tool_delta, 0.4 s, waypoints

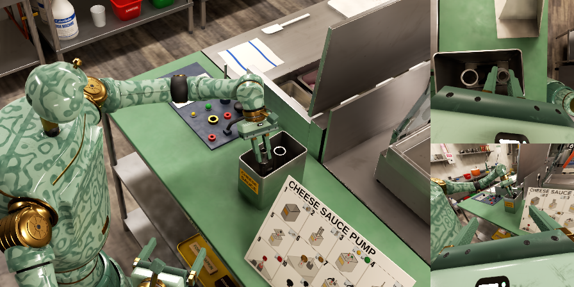R -93 1099 735, 32 19 93, 95 -11 -31, 110. L 136 1273 1178, 20 87 -45, -92 1 -39, 21. Base. Camera 1450, 0 72 70, 100 1 0

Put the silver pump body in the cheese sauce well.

R500501500 L500501504498499500515 B500500500
